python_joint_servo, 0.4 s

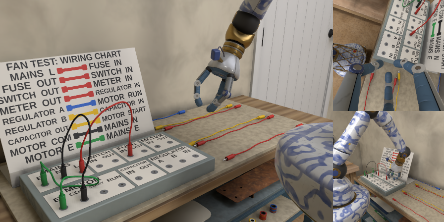R joints 17 31 5 116 40 48 -30, 465 47 180, 0 53 -85, 98 -19 -11, 28, tips 0 -22 146, 19 11 147, -19 11 146. Torso joints 591. Base. Camera -110 663 461, 73 -60 -34, -63 -77 0
arm.servo_j([0.291, 0.538, 0.094, 2.016, 0.699, 0.846, -0.527])
arm.gripper.move(0.028)
arm.move_thumb(0.000, -0.022, 0.146)
arm.move_index(0.019, 0.011, 0.147)
arm.move_middle(-0.019, 0.011, 0.146)
torso.move(0.591)
base.move(0.000, 0.000, 0.000)

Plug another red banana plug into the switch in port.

arm.servo_j([0.614, 0.801, 0.192, 1.957, 0.687, 0.873, -1.259])
